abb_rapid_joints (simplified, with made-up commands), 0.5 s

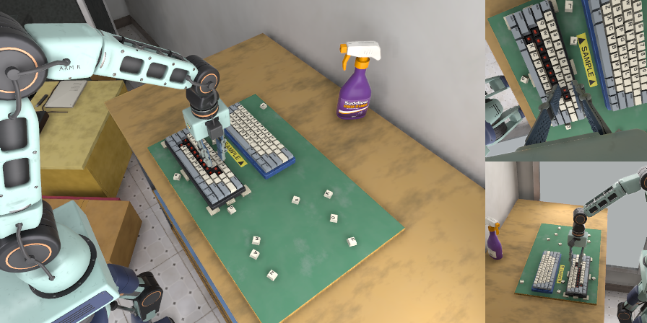R joints 4 19 12 111 0 49 -79, 467 69 1044, 1 7 -100, 100 -5 0, 29. Torso joints 419. Base. Camera 243 -511 1754, 30 56 -77, 83 -55 -8
MoveAbsJ [3.7,19.2,12.0,111.4,0.0,48.8,-79.3], v10, fine, tool0;
g_MoveTo 29.5;
Set_torso [419.0];
Set_base [0.0,0.0,0.0];

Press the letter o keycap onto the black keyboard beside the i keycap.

MoveAbsJ [7.9,26.6,2.2,98.8,-0.9,54.3,-74.9], v300, fine, tool0;
g_MoveTo 30.0;
Set_torso [420.0];
Set_base [-0.1,0.0,0.0];
